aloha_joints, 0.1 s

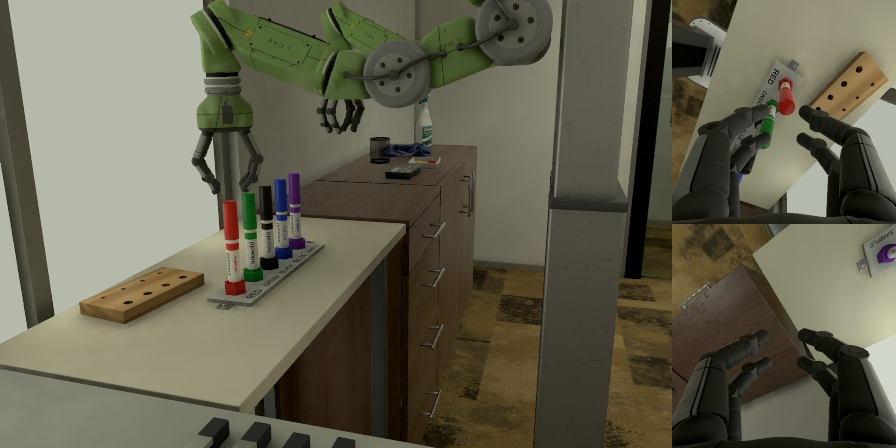R joints 23 -25 92 47 117 151 34, 442 -352 239, 0 0 -100, 50 87 0, 31, tips 19 -24 147, 18 24 146, -18 23 147, -18 -23 146. L joints 1 -30 87 54 57 -143 -94, 457 204 201, 0 -1 -100, 87 50 0, 32, tips 19 24 147, 18 -25 147, -18 -24 147, -18 24 147. Torso joints 819. Base. Camera -64 1125 398, 32 -91 -25, -94 -33 -2
[0.023, -0.528, 1.522, 0.940, 0.996, -2.504, -1.649, 0.26, 0.019, 0.024, 0.147, 0.018, -0.025, 0.147, -0.018, -0.024, 0.147, -0.018, 0.024, 0.147, 0.401, -0.438, 1.607, 0.821, 2.047, 2.632, 0.599, 0.25, 0.019, -0.024, 0.147, 0.018, 0.024, 0.146, -0.018, 0.023, 0.147, -0.018, -0.023, 0.146, 0.819, 0.000, 0.000, 0.000]

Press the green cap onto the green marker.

[0.176, -0.473, 1.489, 0.928, 1.009, -2.528, -1.785, 0.25, 0.019, 0.024, 0.147, 0.018, -0.025, 0.147, -0.018, -0.024, 0.146, -0.018, 0.024, 0.146, 0.401, -0.438, 1.607, 0.821, 2.048, 2.631, 0.600, 0.25, 0.019, -0.023, 0.146, 0.018, 0.024, 0.147, -0.018, 0.023, 0.147, -0.018, -0.023, 0.147, 0.819, 0.000, 0.000, 0.000]
